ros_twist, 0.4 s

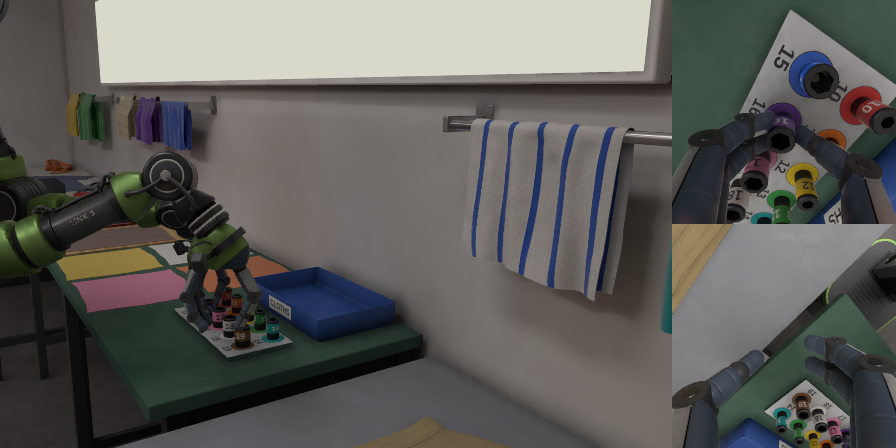R 388 -372 133, 0 0 -100, -77 64 0, 38, tips 0 -28 145, 12 27 146, -12 27 146. L 491 -44 42, 0 0 -100, 91 42 0, 15, tips 0 16 145, 12 -16 146, -12 -15 146. Base. Camera 41 -1241 487, 53 82 -21, 84 -54 0

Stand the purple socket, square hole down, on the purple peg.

right_twist: {linear: {x: 0.000, y: 0.000, z: 0.000}, angular: {x: 0.00, y: 0.00, z: 0.00}}
right_gripper: {position: 0.038}
right_thumb: {thumb_x: 0.000, thumb_y: 0.000, thumb_z: 0.000}
right_index: {index_x: 0.000, index_y: 0.000, index_z: 0.000}
right_middle: {middle_x: 0.000, middle_y: 0.000, middle_z: 0.000}
left_twist: {linear: {x: 0.003, y: 0.000, z: 0.003}, angular: {x: 0.00, y: 0.00, z: 0.00}}
left_gripper: {position: 0.000}
left_thumb: {thumb_x: 0.000, thumb_y: 0.000, thumb_z: 0.000}
left_index: {index_x: 0.000, index_y: 0.000, index_z: 0.000}
left_middle: {middle_x: 0.000, middle_y: 0.000, middle_z: 0.000}
cmd_vel: {linear: {x: 0.000, y: 0.000}, angular: {z: 0.000}}
